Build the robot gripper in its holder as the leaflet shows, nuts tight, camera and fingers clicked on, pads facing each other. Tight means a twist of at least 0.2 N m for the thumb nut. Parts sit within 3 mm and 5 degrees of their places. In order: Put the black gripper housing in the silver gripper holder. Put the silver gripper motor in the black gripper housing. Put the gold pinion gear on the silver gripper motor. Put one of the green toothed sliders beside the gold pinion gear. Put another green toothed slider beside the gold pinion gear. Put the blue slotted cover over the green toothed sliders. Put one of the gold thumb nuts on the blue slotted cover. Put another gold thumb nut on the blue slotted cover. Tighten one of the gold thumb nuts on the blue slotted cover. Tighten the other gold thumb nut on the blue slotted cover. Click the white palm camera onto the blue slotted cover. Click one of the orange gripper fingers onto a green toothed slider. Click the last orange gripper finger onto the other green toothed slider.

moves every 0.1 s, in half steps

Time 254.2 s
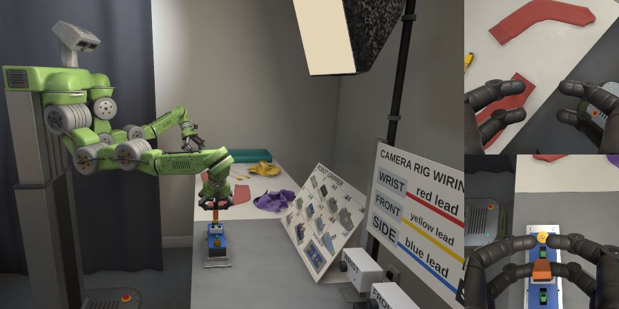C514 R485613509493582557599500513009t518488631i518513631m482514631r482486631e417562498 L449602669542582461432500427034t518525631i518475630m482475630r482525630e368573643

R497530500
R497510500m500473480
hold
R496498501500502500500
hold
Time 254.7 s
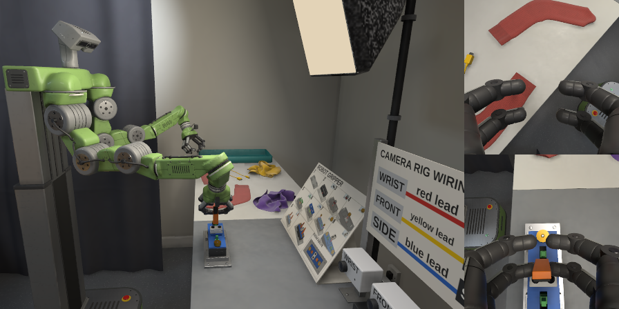C514 R486616509493582557599500512009t518488631i518513631m482514631r482486631e416565498 L449602669542582461432500427034t518525631i518475630m482475630r482525630e368573643

hold
R498504507
R498510516
R497512517r500527479
R497510514
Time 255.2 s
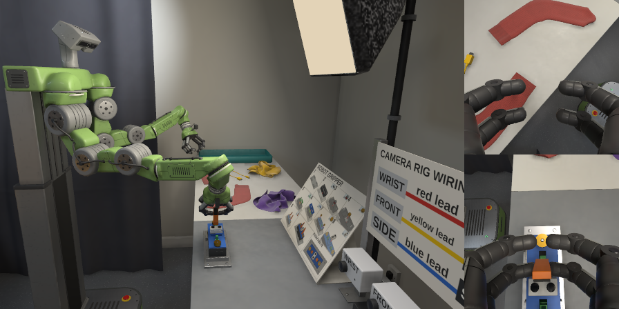C514 R485618512493582557599500512009t518488631i518513631m482514631r482486631e416567499 L449602669542582461432500427034t518525631i518475630m482475630r482525630e369573643

R498506510
R497506506
R497506503
R496506501
R497508500
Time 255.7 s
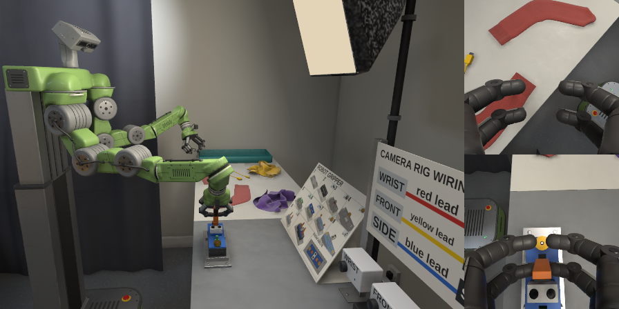C514 R485621513493582557599500512009t518488631i518513631m482514631r482486631e416568500 L449602669542582461432500427034t518525631i518475630m482475630r482525630e368573643

R497510500m500473479
R497514500
R499514499
R499508499
hold
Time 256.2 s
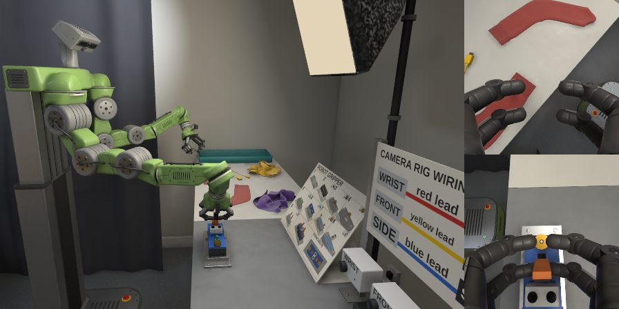C514 R486624513493582557599500512009t518488631i518513631m482514631r482486631e416570500 L449602669542582461432500427034t518525631i518475630m482475630r482525630e369573643

hold
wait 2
R497498500500498500500t500494500i500506500m500479481r500521481
Rt500488500i500511500m500485483r500515483
Rt500488500i500512500m500488485r500512485
Ri500508500m500489488r500511488
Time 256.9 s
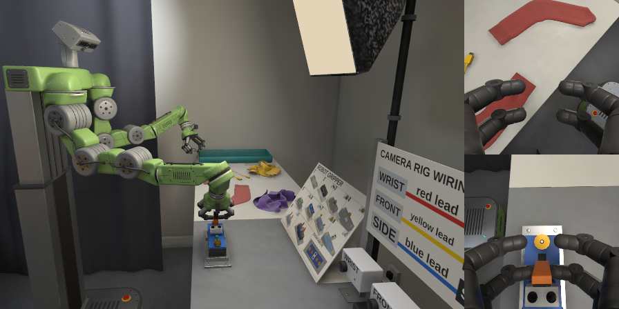C514 R485624513492582557599500513028t518478631i518521631m482515626r482485626e416570500 L449602669542582461432500427034t518525631i518475630m482475630r482525630e368573643

Rm500490491r500510491
Rm500492494r500508494
Rm500493496r500507496
Rm500495498r500505498
Rm500497499r500503499
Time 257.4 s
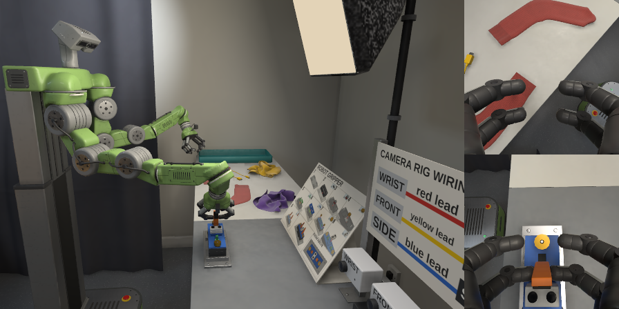C514 R485624513492582557599500513034t518475631i518525631m482515624r482485624e416570500 L449602669542582461432500427034t518525631i518475630m482475630r482525630e368573643

Rm500498501r500502501
Rm500500502r500500502
Rm500502503r500498503
Rm500504503r500496503
R497498500500502500500m500505503r500495503
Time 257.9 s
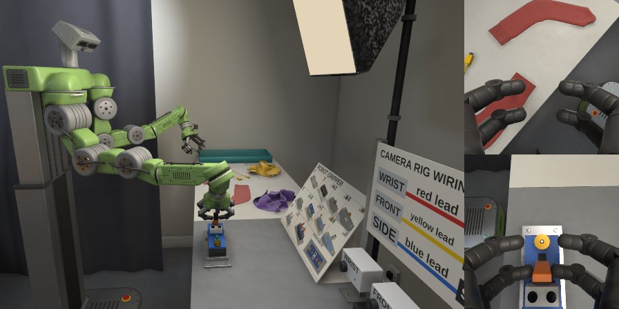C514 R485624513492582557599500513034t518475631i518525631m482518628r482482628e416570500 L449602669542582461432500427034t518525631i518475630m482475630r482525630e368573643

Rm500507503r500494503
Rm500506502r500494502
hold
hold
R499474501t500505500i500497500m500497500r500503500
